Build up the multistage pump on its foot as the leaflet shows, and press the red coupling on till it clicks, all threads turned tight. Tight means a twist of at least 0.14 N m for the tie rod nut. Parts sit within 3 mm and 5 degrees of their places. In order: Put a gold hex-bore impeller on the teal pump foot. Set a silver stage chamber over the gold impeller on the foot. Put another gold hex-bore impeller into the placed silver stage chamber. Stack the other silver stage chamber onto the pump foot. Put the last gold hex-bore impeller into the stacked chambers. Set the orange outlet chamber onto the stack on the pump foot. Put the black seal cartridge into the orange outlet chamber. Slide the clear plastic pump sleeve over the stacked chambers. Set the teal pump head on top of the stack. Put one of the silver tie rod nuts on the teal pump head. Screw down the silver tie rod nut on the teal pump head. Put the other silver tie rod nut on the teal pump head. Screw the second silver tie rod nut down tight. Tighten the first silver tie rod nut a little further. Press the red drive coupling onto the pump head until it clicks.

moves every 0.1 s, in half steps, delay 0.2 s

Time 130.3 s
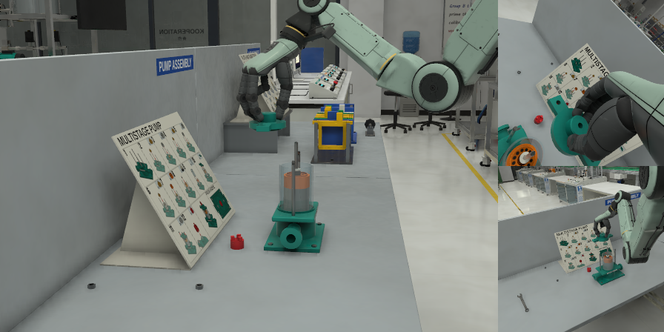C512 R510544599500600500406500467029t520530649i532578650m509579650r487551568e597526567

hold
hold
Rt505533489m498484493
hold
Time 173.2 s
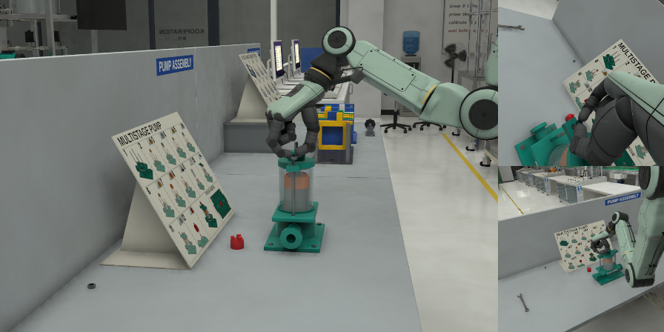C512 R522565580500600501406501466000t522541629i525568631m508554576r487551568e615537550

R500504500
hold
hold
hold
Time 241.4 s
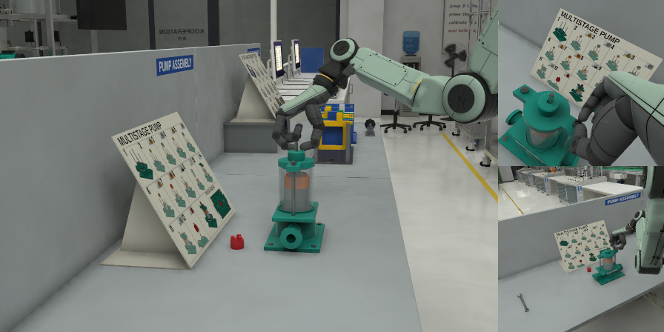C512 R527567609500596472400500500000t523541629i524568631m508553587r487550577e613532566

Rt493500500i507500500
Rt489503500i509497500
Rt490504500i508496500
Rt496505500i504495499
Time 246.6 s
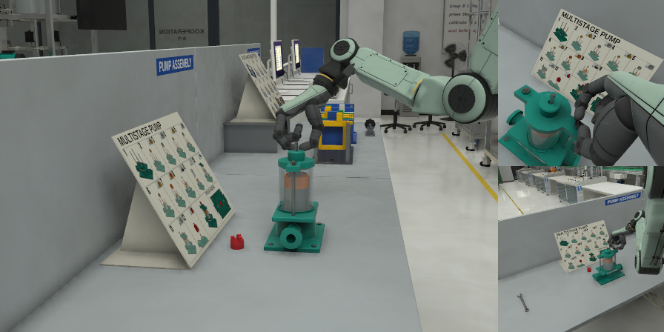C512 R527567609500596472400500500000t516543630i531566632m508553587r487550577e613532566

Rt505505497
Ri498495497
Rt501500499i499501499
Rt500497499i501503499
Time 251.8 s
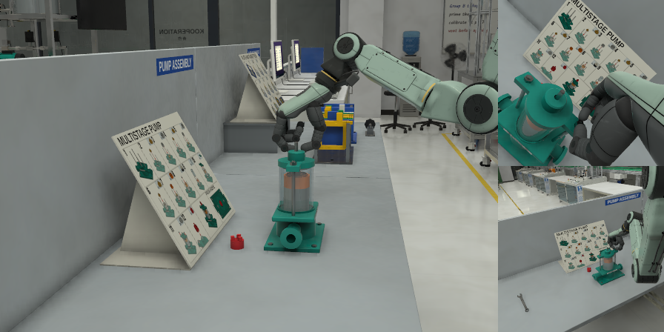C512 R528567609500600500400500500001t522540629i525568631m508552589r487548580e617536557

Rt500504499i500498498m500500496r500500496
Rt500504499i500497498
Ri501496498m500500496r500500496
Rt501504499i501495498m500500496r500500497
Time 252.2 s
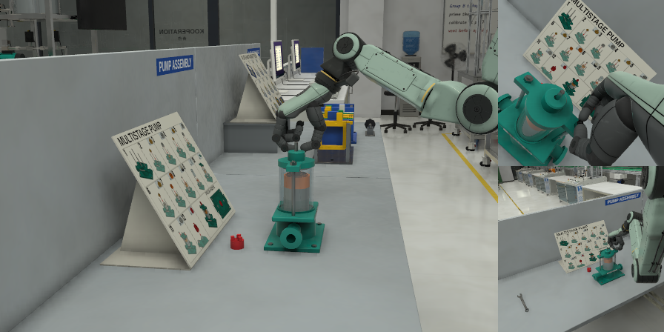C512 R528567609500600500400500500000t522541628i524568631m508552587r487548577e617536557

Rr500500497
Rm500500496r500501497
Rm500500496r500501497
hold
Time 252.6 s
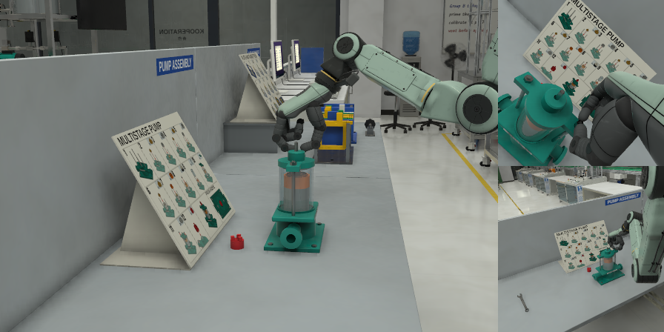C512 R528567609500600500400500500000t522541628i525568631m508552582r487549573e617536557

Rt500504498m500500497r500501497
hold
Rm500501498r500501498
Rr500501498
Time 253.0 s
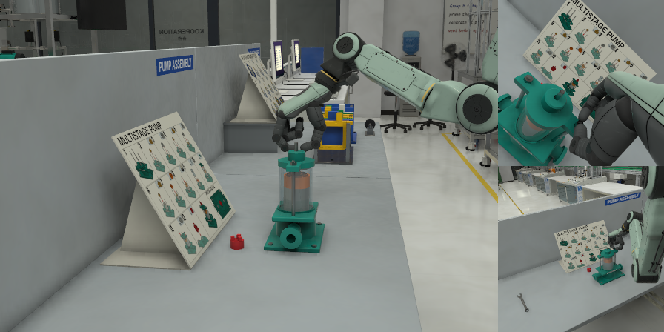C512 R528567609500600500400500500000t522541628i525568631m508553578r487550570e617536557

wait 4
Rt500501499i500499499m500500501r500500501
Rt500497500i500504500m500500503r500499502
Rt499496500i502505500m500500504r500499503
Rt495497500i505503500r500499503
Rt491500500i508499500m500500503r500500503
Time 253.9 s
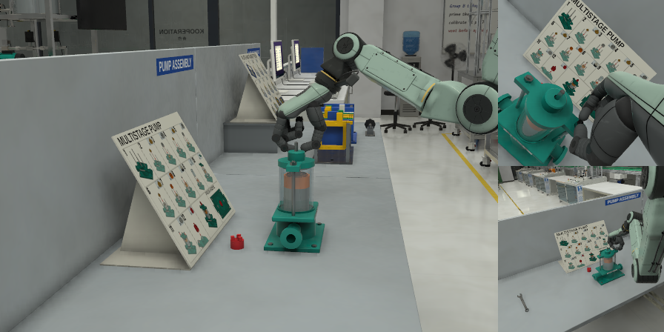C512 R528567609500600500400500500002t522540628i525570631m508553578r487550569e617536557

Rt490504500i509496500
Ri506495500m500500502r500500502
Rt499505500i501495500
Rt503507499i496493498m500500501
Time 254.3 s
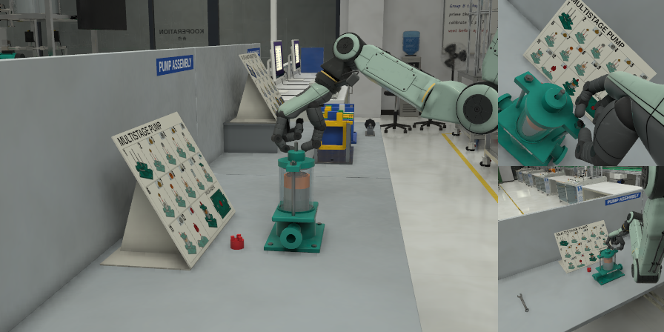C512 R528567609500600500400500500002t512540628i535569631m508553582r487550572e617536557

Rt506508499i495493498m500500501r500500501
Rt505505499
Rt506504499m500500501
Rt506504498i496496497
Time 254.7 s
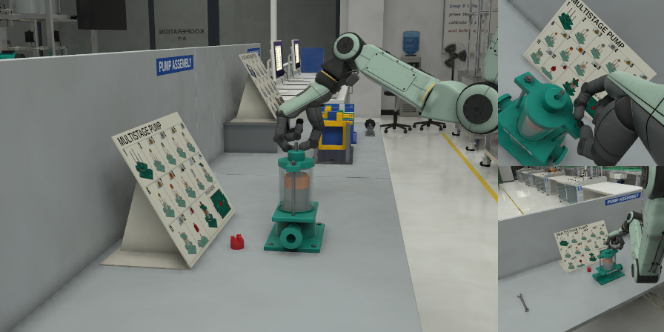C512 R528567609500600500400500500000t513545629i533565632m508553583r487550574e617536557

Rt507504498
Rt507504497i495496496
Rt507504497i496495497r500500501
Rt506504497i496495497m500500501
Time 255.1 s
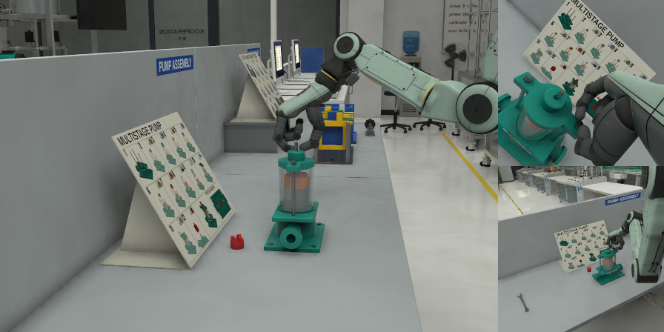C512 R528567609500600500400500500000t517543630i530567632m508553584r487550574e617536557

Rt506505497
Ri499495497
Rt502499500i499501499
Rt501497499i499504499
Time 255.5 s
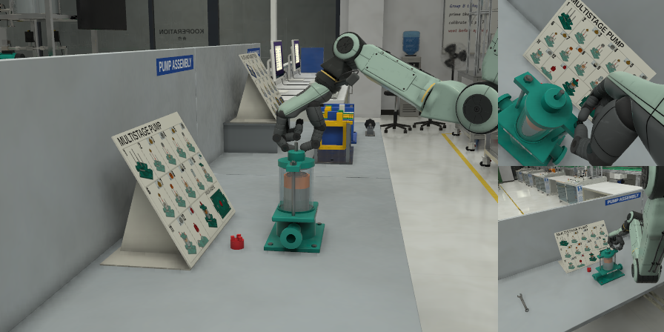C512 R528567609500600500400500500000t522542629i525568632m508553585r487550575e617536557

Rt501496500i500505500
Rt497497500i502503500
Rt492499500i507500500
Rt489503500i510497500
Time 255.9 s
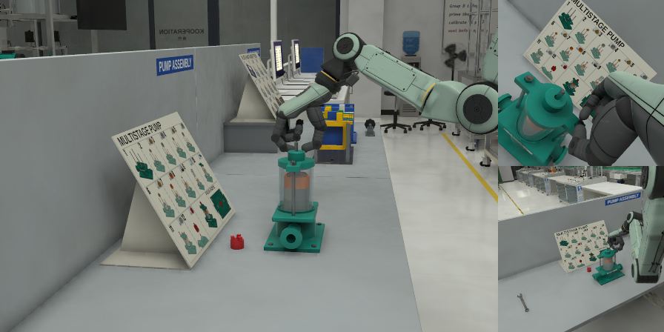C512 R528567609500600500400500500005t523539628i524572631m508553585r487550575e617536557

Rt490504500i509495500
Rt496505500i504495500
Rt502506499i498494498
Rt505508499i495493498
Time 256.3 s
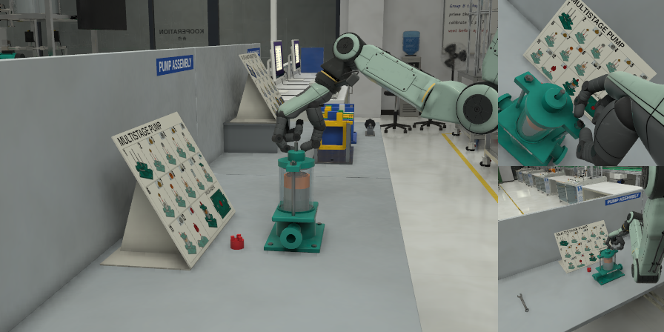C512 R528567609500600500400500500000t511542628i536567631m508553585r487550575e617536557

Rt506505499
Ri497496498
Rt506504498i497496497
Rt506504498i496496497
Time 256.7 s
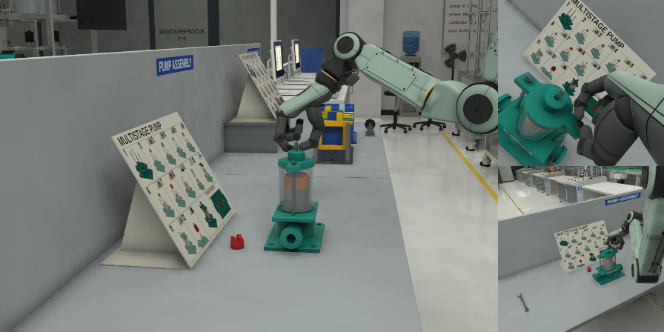C512 R528567609500600500400500500000t513544629i533565631m508553585r487550575e617536557

Rt507504497i496496497
Rt507504497i496496497
Rt506504497i496496497
Rt506505497
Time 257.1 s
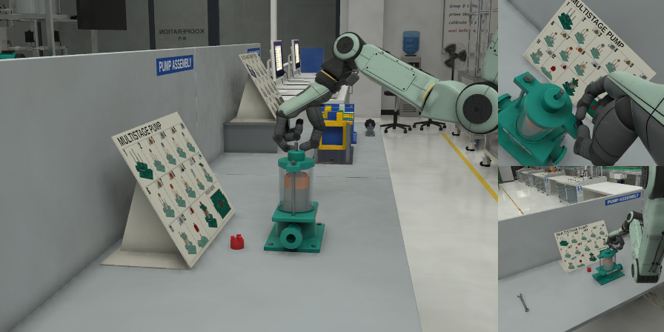C512 R528567609500600500400500500000t518543629i529567632m508553585r487550575e617536557

Rt505505498
Rt503499500i499500500
Rt502497500i499503500
Rt501496500i499505500
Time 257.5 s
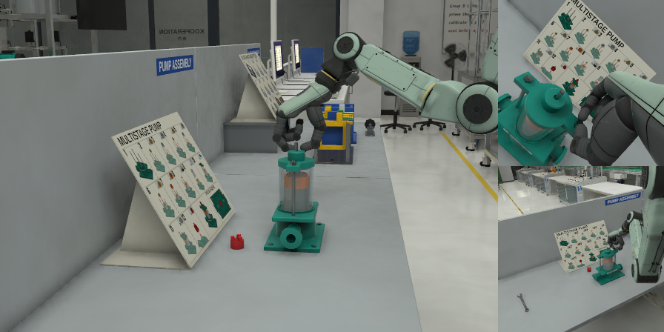C512 R528567609500600500400500500000t522542629i525568631m508553585r487550575e617536557

R500502500t498497500i500504500
Rt494499500i505501500
Rt490501500i509498500
Rt489504500i510496500
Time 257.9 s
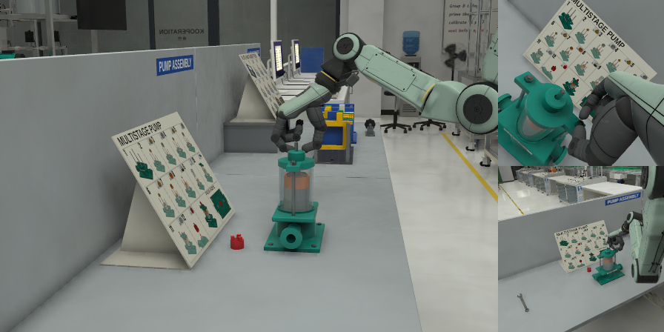C512 R528567609500600500400500500006t522538629i525572631m508553585r487550575e617536557

Rt493505500i505495500
Rt499506499i500494499
Rt504507499i496493498
Rt506507498i496493497
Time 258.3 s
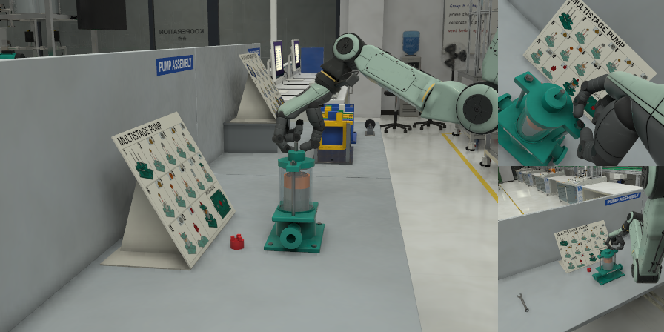C512 R528567609500600500400500500000t511542629i535568631m508553585r487550575e617536557

Rt506504499i497495498
Ri497496498
Rt506503498i496496497
Rt506503498i495496497
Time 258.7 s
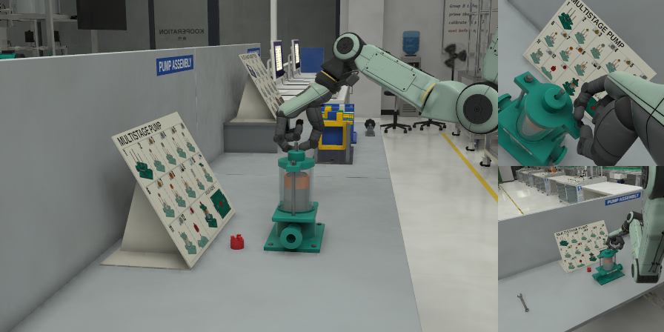C512 R528567609500600500400500500000t513545629i533565632m508553585r487550575e617536557

Rt507504498
Rt507504497i496496496
Rt507505497i497495497
Ri498495497
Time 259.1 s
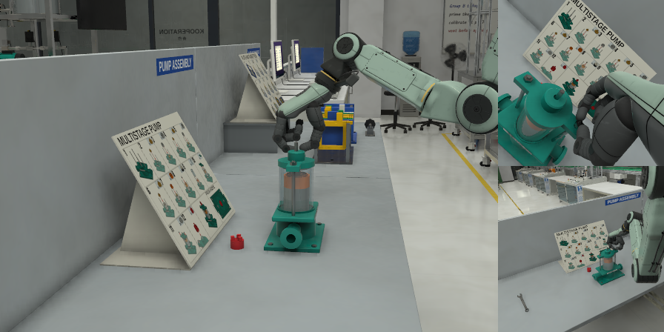C512 R528567609500600500400500500000t518542629i528567632m508553585r487550575e617536557

Rt505505498
Rt502498500i499502500
Rt502496500i499505500
Rt500496500
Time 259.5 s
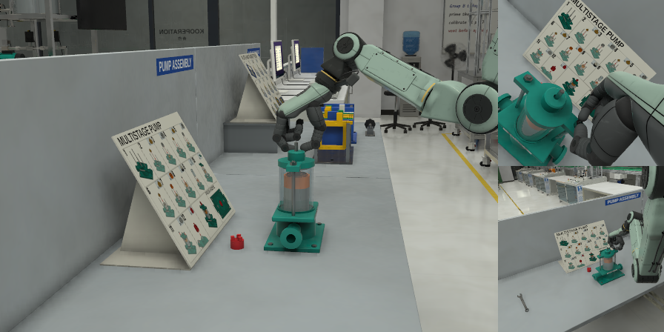C512 R528567609500600500400500500000t523541629i525568631m508553585r487550575e617536557

Rt496497500i503503500
Rt491500500i508499500
Rt489503500i510496500
Rt492505500i508495499
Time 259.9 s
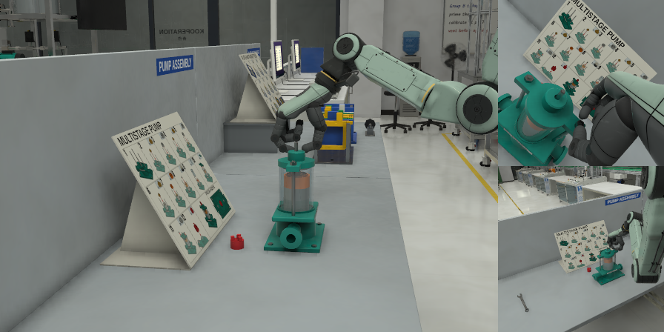C512 R528567609500600500400500500006t521538628i526573631m508553585r487550575e617536557

Rt497506500i503494499
Rt502507499i497493498
Rt505507498i495493498
Rt505504499
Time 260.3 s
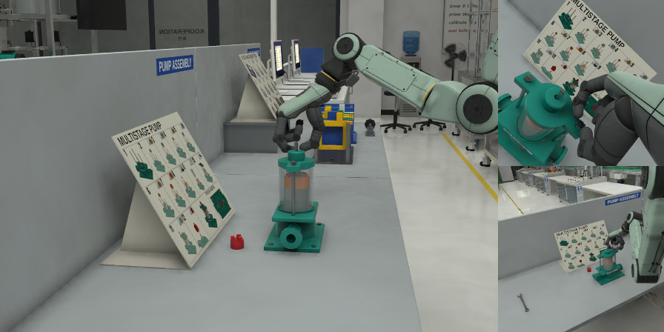C512 R528567609500600500400500500000t512543629i535566631m508553585r487550575e617536557

Rt506504498i497496498
Rt506504498i497496498
Rt506504497i496496497
Rt507504497i496496497
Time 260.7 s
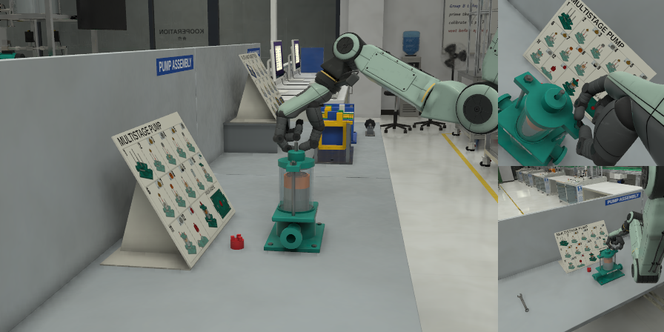C512 R528567609500600500400500500000t514544629i532565631m508553585r487550575e617536557

Rt507504497i496496497
Rt506505497i496496497
Rt506505497
Rt505505498
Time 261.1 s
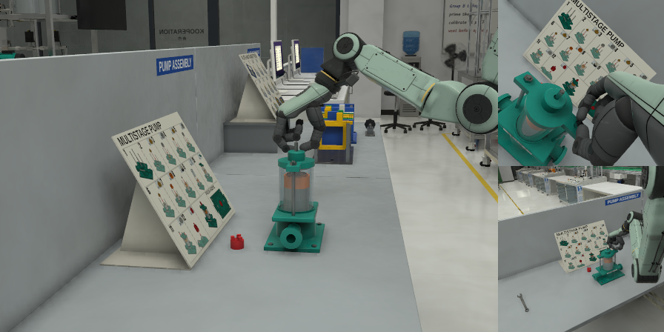C512 R528567609500600500400500500000t519542629i527567632m508553585r487550575e617536557

Rt503499500i500501500
Rt501497500i499504500
Rt501496500i499505500
Rt498497500i501504500
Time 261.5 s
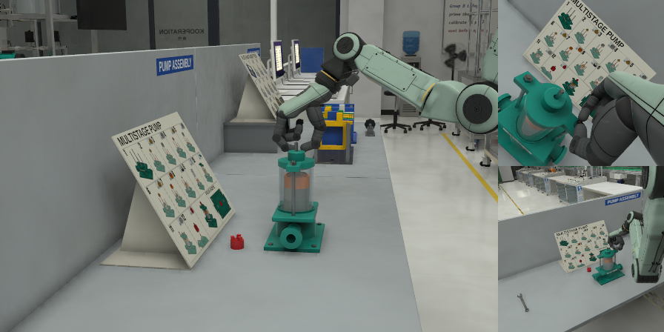C512 R528567609500600500400500500001t523541629i525569631m508553585r487550575e617536557

R500500500t493499500i506500500
Rt490502500i510497500
Rt490504500i510495500
Rt495505499i505495499
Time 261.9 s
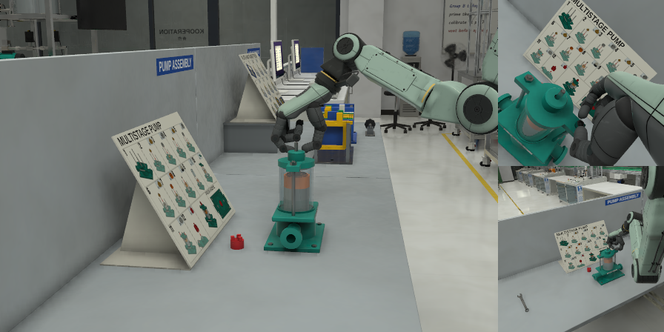C512 R528567609500600500400500500005t517539629i531571631m508553585r487550575e617536557

Rt500506499i499494499
Rt504507499i495493498
Rt505507499i495493498
Rt505504499i496496498
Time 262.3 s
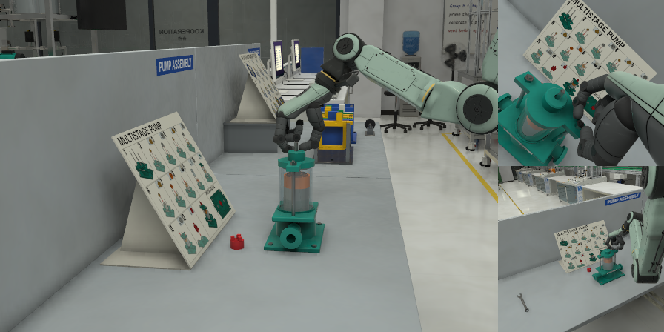C512 R528567609500600500400500500000t512544628i534565630m508553585r487550575e617536557

Rt506504499
Rt507503498i497496497
Ri497496497
Rt507504497i496496497
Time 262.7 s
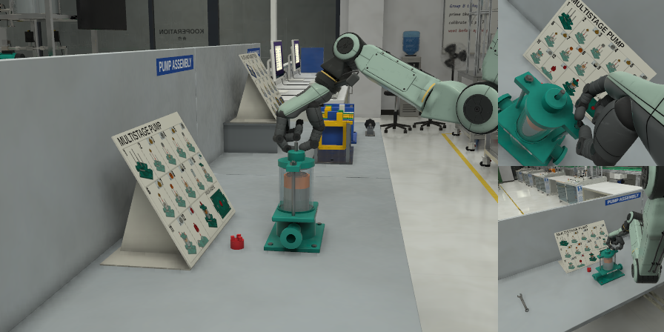C512 R528567609500600500400500500000t514544629i531566632m508553585r487550575e617536557

Rt507504497i496496497
Ri496495497
Rt505505498i498495497
Rt504505498
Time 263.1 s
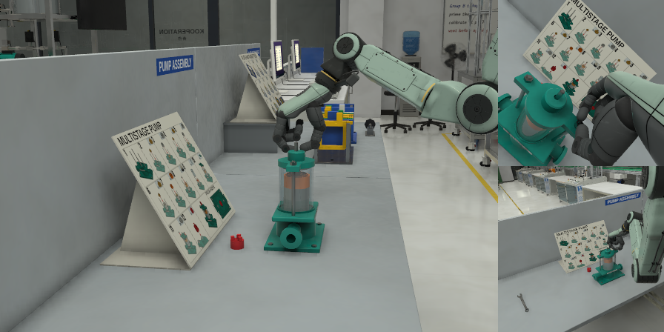C512 R528567609500600500400500500000t520542628i527568632m508553585r487550575e617536557

Rt502498500i500502500
Rt502496500i500505500
Rt500496500i500505500
Rt495498500i504503500
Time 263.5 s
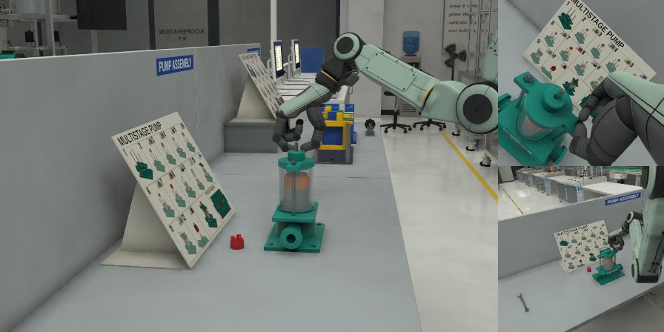C512 R528567609500600500400500500001t523541628i525568631m508553585r487550575e617536557

Rt490501500i508499500
Rt489504500i510496500
Rt493505500i507495500
Rt498505500i501494499
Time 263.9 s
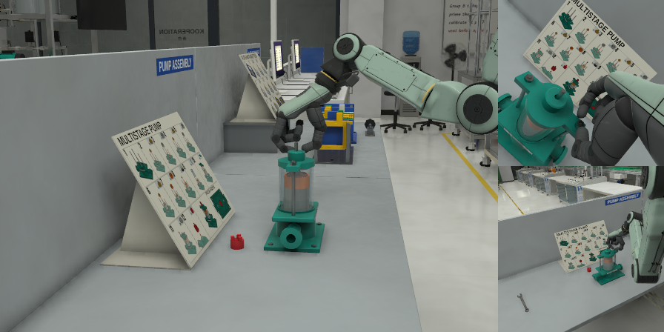C512 R528567609500600500400500500005t516539629i531572631m508553585r487550575e617536557

Rt503507499i497493498
Rt505507498i495492497
Rt505504499i496495498
Rt506504498i497496498
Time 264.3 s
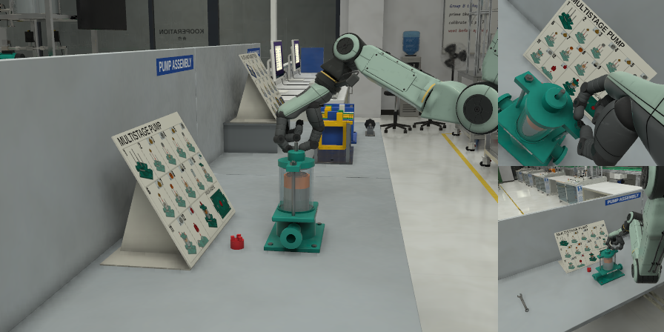C512 R528567609500600500400500500000t513545629i533564631m508553585r487550575e617536557

Rt506504498i496496497
Rt506504497
Rt507504497i496496497
Rt507504497i496496497
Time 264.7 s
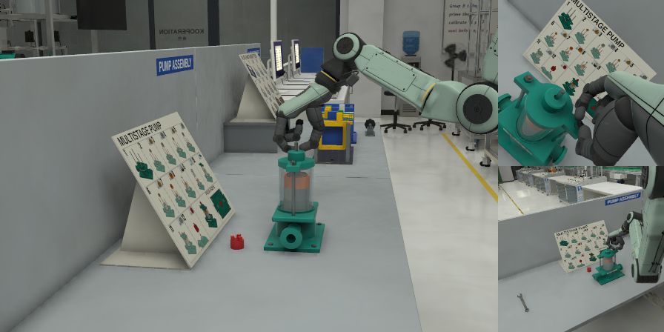C512 R528567609500600500400500500000t515543629i531566632m508553585r487550575e617536557

Rt507505497
Ri498495497
Rt505505498
Rt502499500i499501500
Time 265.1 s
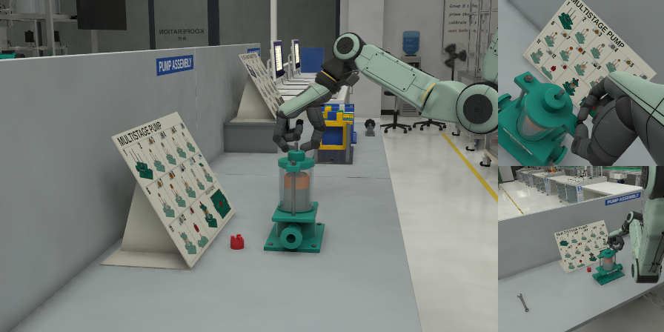C512 R528567609500600500400500500000t521542629i526568632m508553585r487550575e617536557

Rt502496499i499504499
Ri499505499
Rt497497500i502503500
Rt492499500i507500500
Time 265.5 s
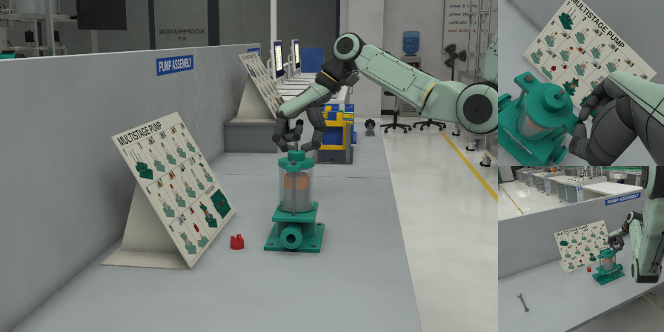C512 R528567609500600500400500500003t523540628i524570631m508553585r487550575e617536557

R500500500t489502500i510497500
Rt490504500i509495500
Rt496505500i504495500
Rt501507500i498494499
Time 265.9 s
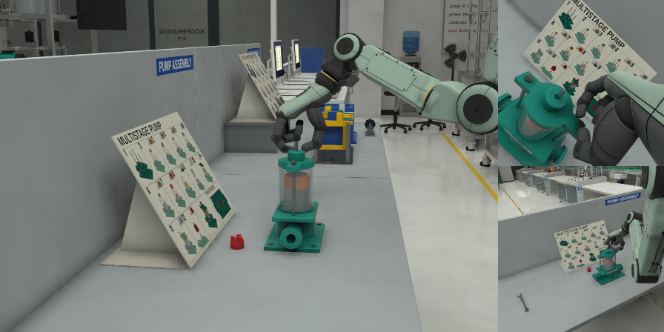C512 R528567609500600500400500500002t512540628i535569631m508553585r487550575e617536557

Rt505508499i495493498
Rt506506499
Ri497496498
Rt506504498
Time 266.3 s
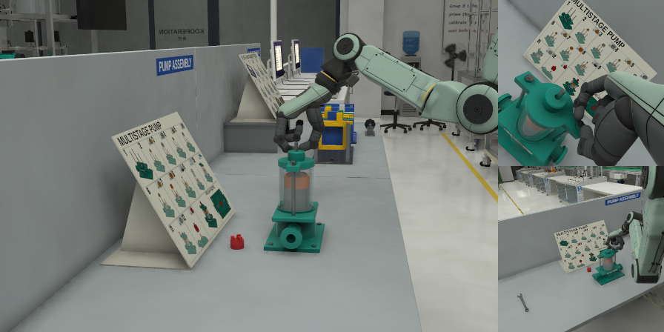C512 R528567609500600500400500500000t512545629i533565631m508553585r487550575e617536557

Rt506503498i496496497
Rt507503497i496496497
Rt507504497i495496497
Rt507504497i496496497
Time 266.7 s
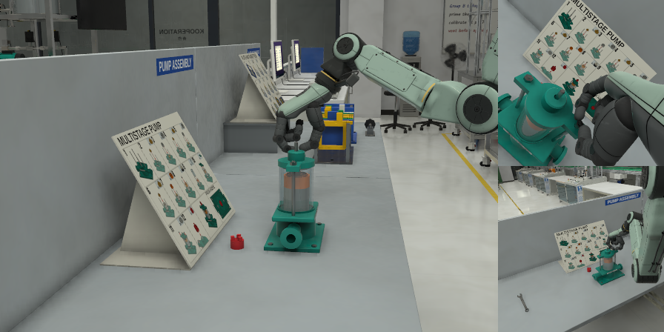C512 R528567609500600500400500500000t516543629i530566632m508553585r487550575e617536557

Rt507505497i497496497
hold
Rt503500500i499500499
Rt501497500i499503500
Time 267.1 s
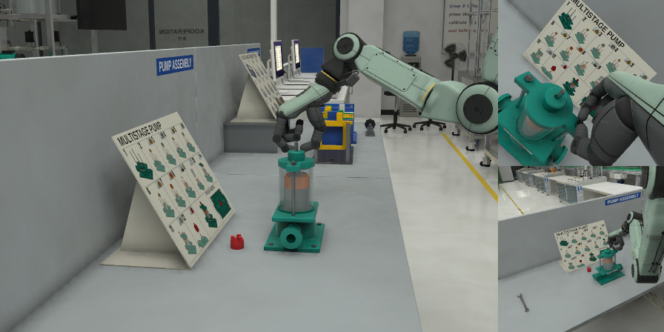C512 R528567609500600500400500500000t522542628i525568631m508553585r487550575e617536557

Rt501496500i499505500
Rt499497500i501504500
Rt494499500i505501500
Rt490501500i509498500
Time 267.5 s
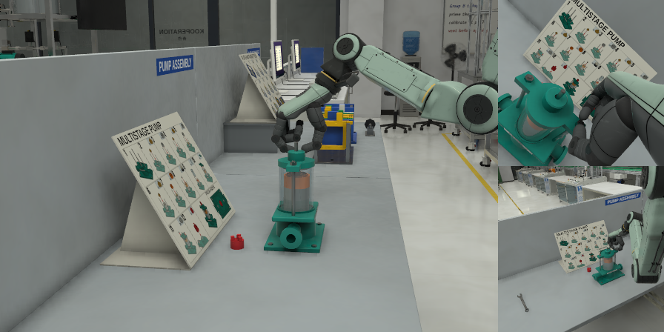C512 R528567609500600500400500500005t523539628i524572631m508553585r487550575e617536557

Rt489504500i510495500
Rt493505500i506495500
Rt499506500i500494499
Rt504507499i496493498
